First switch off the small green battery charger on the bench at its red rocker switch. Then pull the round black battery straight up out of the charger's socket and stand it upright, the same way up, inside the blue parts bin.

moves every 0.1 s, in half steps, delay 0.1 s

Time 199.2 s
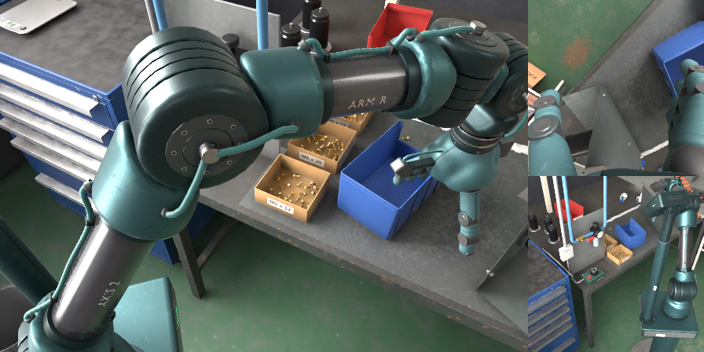C549 R566635351500600500474500596126t500424645i535574647m512574647r488574647l465574647

hold
R490506506500506500500t500503500i500496500m500496500r500496500l500496500
R475518516500514500500t500507500i500493500m500493500r500493500l500493500
R452532534501528498500t500510500i500490500m500490500r500490500l500490500
R430546546502540496500t500510499i500490499m500490499r500490499l500490499
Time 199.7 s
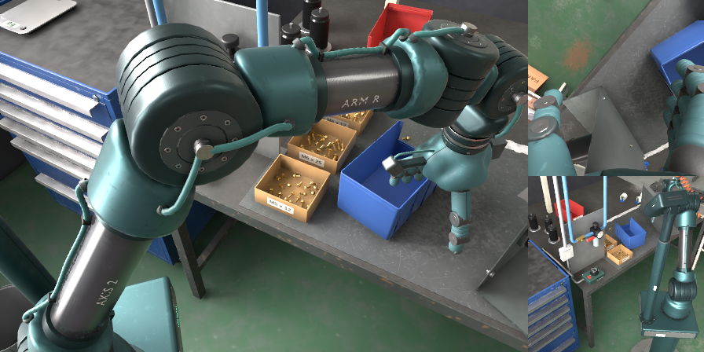C549 R562638354500600500483500599118t500430645i535566647m512566647r488566647l465566647

R408554557502550496500t500509499i500490499m500490499r500490499l500490499
R394556561502556496500t500508500i500490500m500490500r500490500l500490500
R386554564502560496500t500507499i500489500m500489500r500489500l500489500
R382550559502560496500t500507499i500489500m500489500r500489500l500489500
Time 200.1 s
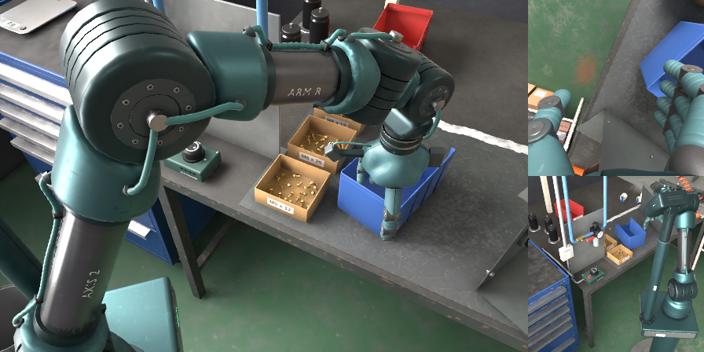C549 R545647364503600500514499599099t500438645i535556647m512556647r488556646l465556646

R379548560504560497500t500507499i500489500m500489500r500489500l500489500
R380544558505560496500t500508500i500495500m500495500r500495500l500495500
R378542562506560497500t500509500i500496500m500496500r500496500l500496500
R378540562505560498500t500510500
